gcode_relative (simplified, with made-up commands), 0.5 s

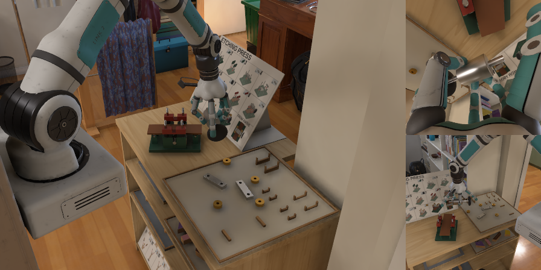R 633 160 146, 7 -6 -100, 92 -39 9, 39, tips 0 -32 146, 111 -36 130, 15 22 145, -10 20 146, -111 -36 129. Base. Camera -127 -704 842, 53 64 -55, 77 -64 -1

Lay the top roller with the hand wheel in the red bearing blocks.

G91 G1 X-42.1 Y90.9 Z25.4 A-0.6 B4.9 C-9.8 S23.9
